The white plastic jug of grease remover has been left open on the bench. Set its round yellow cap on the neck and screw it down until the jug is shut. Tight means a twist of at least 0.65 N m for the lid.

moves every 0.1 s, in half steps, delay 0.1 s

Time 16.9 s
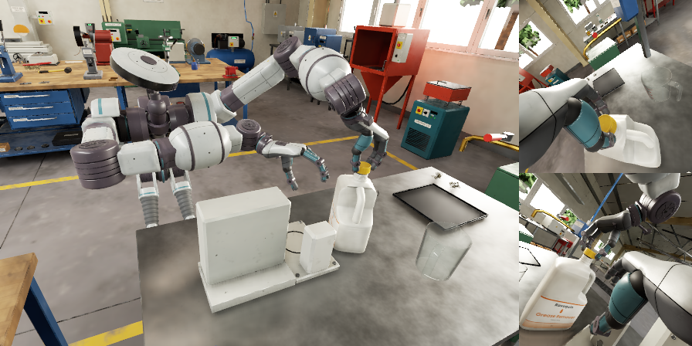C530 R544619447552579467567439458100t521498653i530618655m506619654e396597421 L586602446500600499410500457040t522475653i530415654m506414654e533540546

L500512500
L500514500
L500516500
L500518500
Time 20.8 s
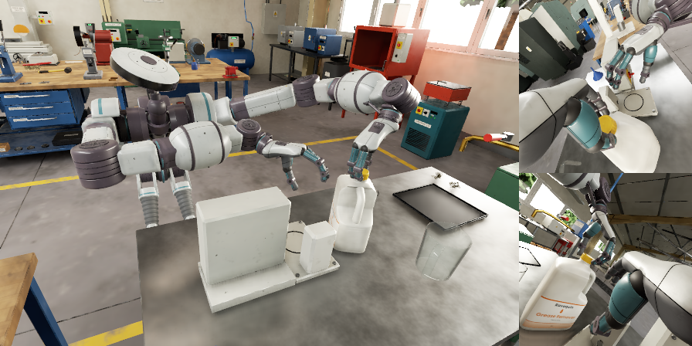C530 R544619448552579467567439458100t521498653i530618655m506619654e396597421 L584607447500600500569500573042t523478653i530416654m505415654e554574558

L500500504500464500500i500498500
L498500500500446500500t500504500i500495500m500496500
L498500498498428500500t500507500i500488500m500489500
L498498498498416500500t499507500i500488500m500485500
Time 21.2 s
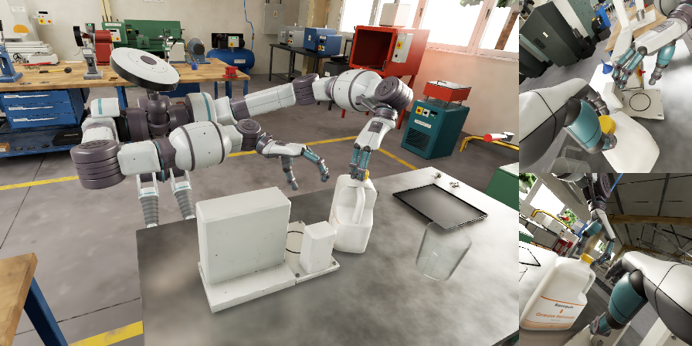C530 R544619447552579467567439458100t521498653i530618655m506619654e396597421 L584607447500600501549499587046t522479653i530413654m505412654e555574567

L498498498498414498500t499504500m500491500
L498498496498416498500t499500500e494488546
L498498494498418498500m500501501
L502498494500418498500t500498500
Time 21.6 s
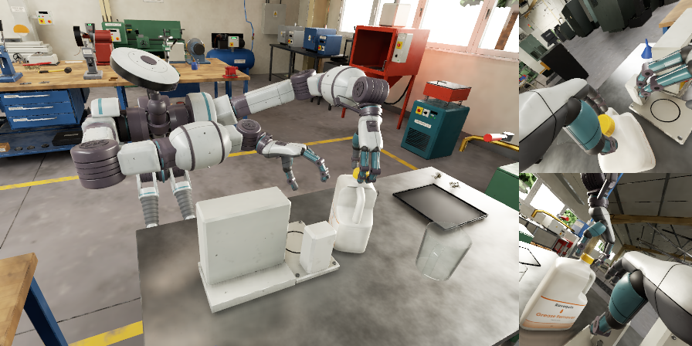C530 R544619448552579467567439458100t521498653i530618655m506619654e396597421 L583607447500600500490500599064t522485653i530401654m505400654e554572579

L502498496500418498500
L502498496500418498500
L502498498500414496500
L504498496500412496500
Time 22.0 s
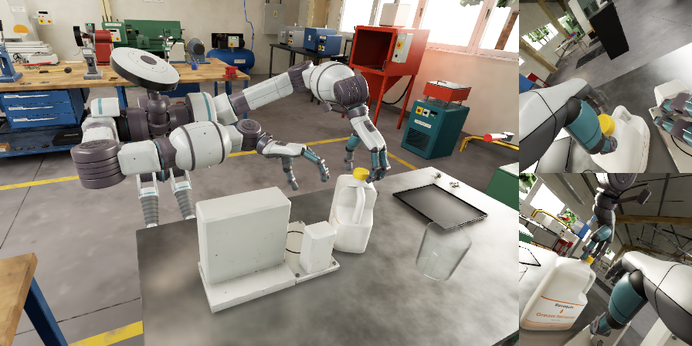C530 R544619448552579467567439458100t521498653i530618655m506619654e396597421 L584607446499600500436499577062t522483653i530401654m505401655e550562579

L504498496500410496500
L504498498502408498500
L506496498502408498500
L506496498502410498500e463462400
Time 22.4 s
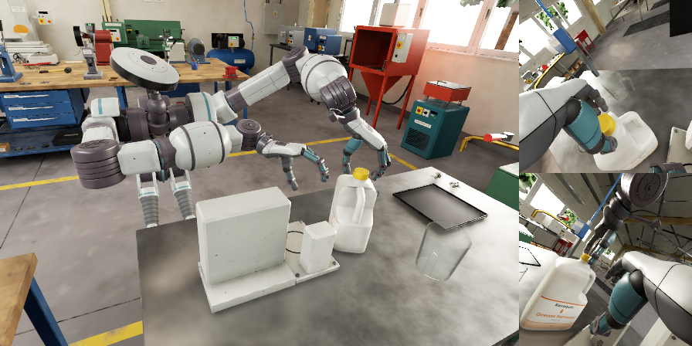C530 R544619448552579467567439458100t521498653i530618655m506619654e396597421 L585607445499600499402499522062t522483653i530401654m505401655e542548567

L504498498504420496500e482494411
L502500500504434498500
L502500500502458498500
hold
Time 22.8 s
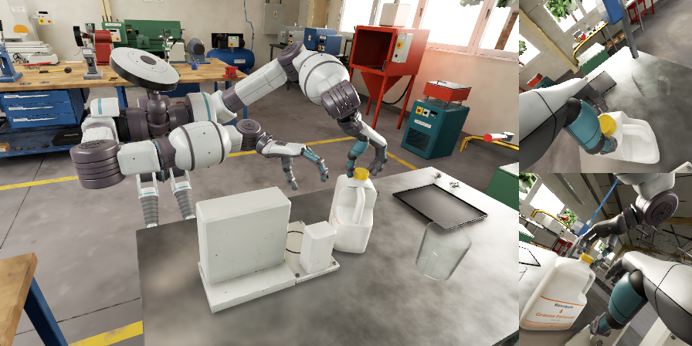C530 R544619447552579467567439458100t521498653i530618655m506619654e396597421 L585606445500600499407499464062t522483653i530401654m505401655e537544549

hold
L500500502502500500500
hold
Li500501500m500501500
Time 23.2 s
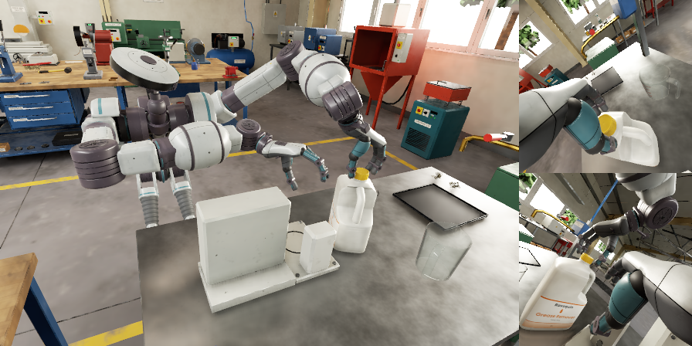C530 R544619448552579467567439458100t521498653i530618655m506619654e396597421 L585606445500600499409500458062t522483653i530401654m505401655e536543546

R504504498 L500502500t500496500i500504500m500505500
R508508496 L498504500t500495500i500505500m500506500
R518518493500498500500 Li500505500m500506500
R531528485 Lt500496500i500505500m500506500
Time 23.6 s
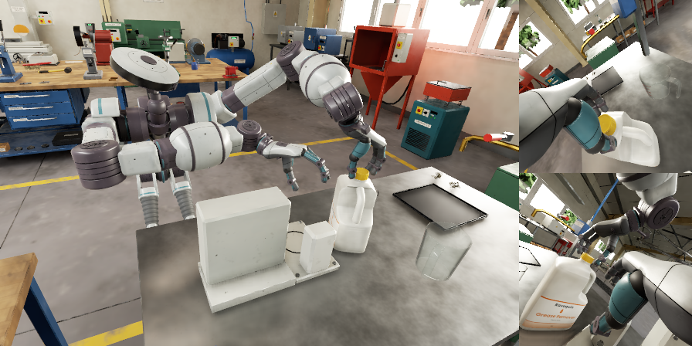C530 R545620447552579467567439458100t521498653i530618655m506619654e396597421 L585607445500600500409500458056t522481653i530404654m505405655e536544546

R541536482 L502502500t500496500i500505500m500506500
R543540480500498500500 L502502500t500496500i500504500m500506500
R543542482 Lt500496500i500504500m500506500
R543540482500498498500 Lt499496500i500504500m500500499
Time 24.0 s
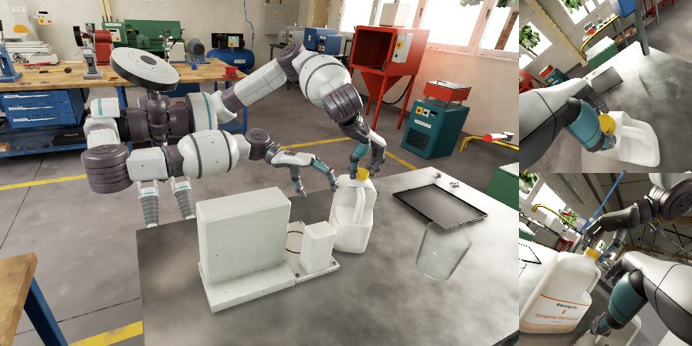C530 R553627444552579468568439459100t521498653i530618655m506619654e401602423 L586607445500600500409500458045t522476653i530410654m505411655e536544546

R539536484498498498500 L498502498500506500500t499500500i500504500
R535538488 L498504498500514500500i500501500
R528534491 L498504500500524502500t500497500i500501500m501504500
R522528495 L498502500500536502500t501492499i500504499m501505500
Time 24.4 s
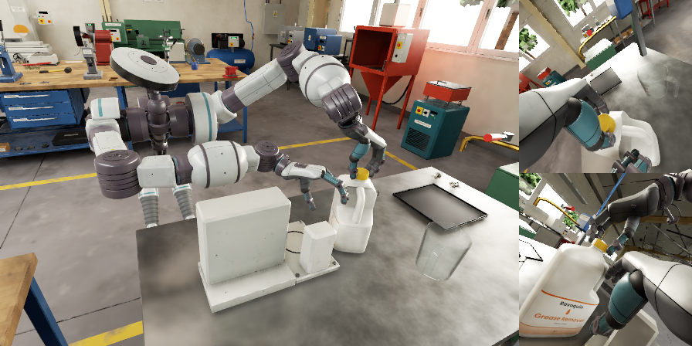C530 R562635440552579468568439460100t521498653i530618655m506619654e406607426 L585607445500600500408500462043t521475653i530412655m505411654e537544547

R514522497 L496502500498552500500
R508514496 L496502498498566500500m500505499
R504506498 L496502500498574502500t500495499
L496504498498576502500t500494499
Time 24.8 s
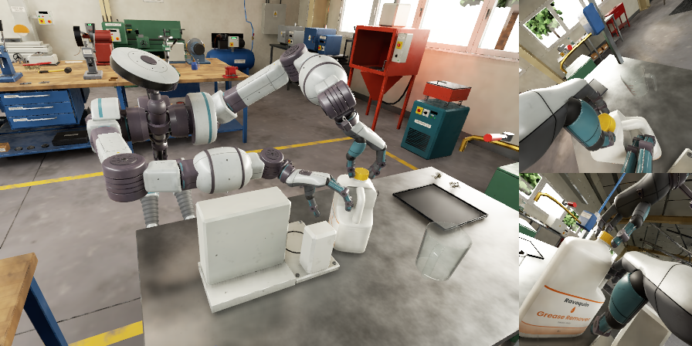C530 R565640440553579468568438460100t521498653i530618655m506619654e409610427 L585607445501600500400501497040t522473653i530413654m506412655e541547559

L494502500498576502500
R500500498 L494504500498576502500
L494504500498576504500
L494504500500576504500
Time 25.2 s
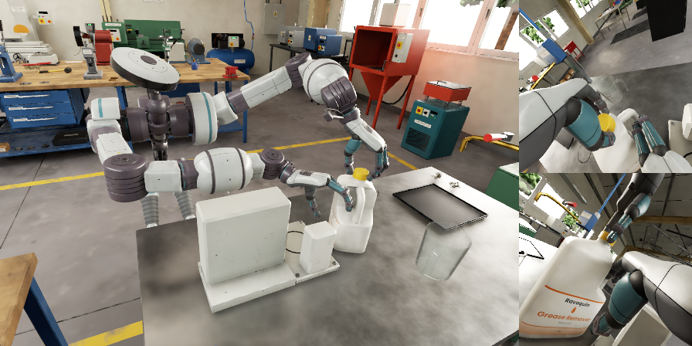C530 R565640440553579468568438460100t521498653i530618655m506619654e409611427 L584608445501600500414501551040t521473653i530413654m505412655e548557574

L496504500500566502500
L496504500498554502500
L496502500498534504500
L498502500500514504500
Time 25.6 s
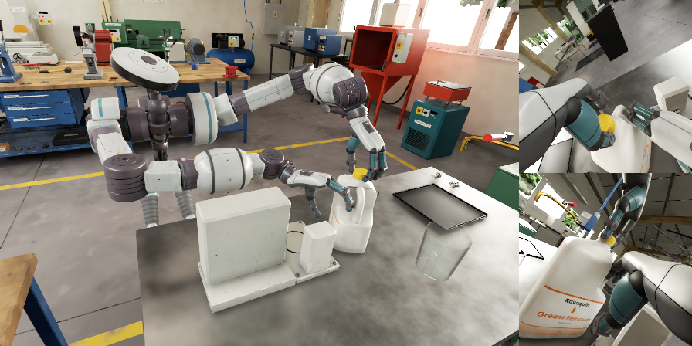C530 R565640440553579468568438460100t521498653i530618655m506619654e409611428 L584608446502600500447501585040t521473653i530413654m505412654e552567581

hold
hold
hold
L498504500
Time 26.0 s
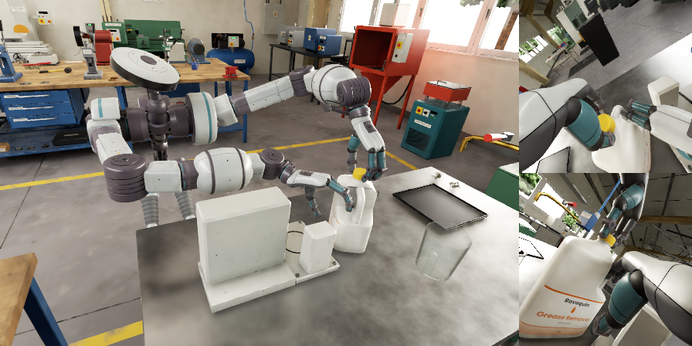C530 R565640440553579468568438460100t521498653i530618655m506619654e409611428 L584607446501600499453501588040t521473653i530413654m505412654e552569581

L500506500t501487498i500507499m501506499
L500508500500502502500t502478495i500513497m501509497
L500510500500504502500t503473493i500515496m501511497
L500510500502508502500t503472493i500516496m501512497
L498512500502514500500
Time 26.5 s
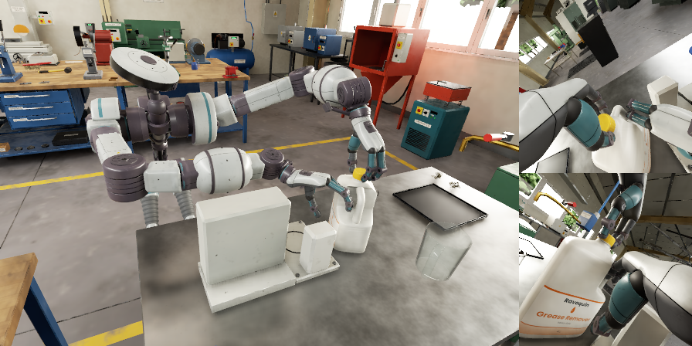C530 R565640440553579468568438460100t521498653i530618655m506619654e409611427 L584608446500600499455501589038t521472653i530415654m505413654e553570582

L498512500502530500500i499516496
L498512502502544502500
L498512502502552504500
L498512502502556504500
